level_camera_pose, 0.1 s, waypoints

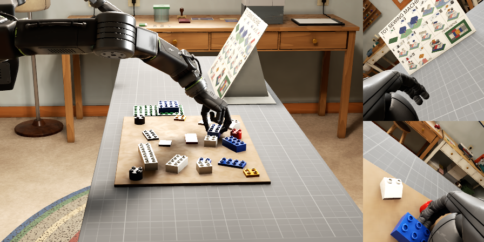R 96 535 1501, 0 100 0, 97 0 -22, 26, tips 13 19 104, 19 57 105, 6 57 105, -8 34 52, -17 33 47. L -232 363 2011, 0 100 0, -95 0 -31, 44, tips 13 -11 104, 20 -67 105, 5 -67 105, -9 -34 55, -18 -32 50. Base. Camera 565, 0 32 95, 100 0 0
R524634625500600500597500478026t500500500i500500500m500500500r500500500l500500500 L442591753500600500405500469044t500500500i500500500m500500500r500500500l500500500 B500500500

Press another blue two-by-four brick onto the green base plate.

R524627625500600500598500478011t503529489i498484495m499485494l501500500 Ll500500499
